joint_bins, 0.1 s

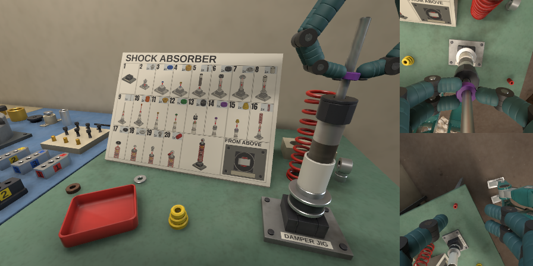R joints 108 99 -75 129 -65 93 69, 323 -301 307, -1 0 -100, -97 25 0, 46, tips 0 -32 145, 12 31 146, -12 31 147. L joints 108 29 -75 81 -80 91 -6, 462 -40 243, -1 -1 -100, 17 -99 1, 15, tips 0 19 129, 12 -13 130, -12 -14 130. Torso joints 472. Base. Head 22 25. Camera 193 34 276, 84 34 -42, 37 -93 0

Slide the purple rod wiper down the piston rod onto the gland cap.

128 128 128 128 128 128 128 94 128 128 128 128 128 128 128 128 128 126 128 127 129 127 126 129 1 128 128 128 128 128 128 128 128 128 128 128 128 128 128 128
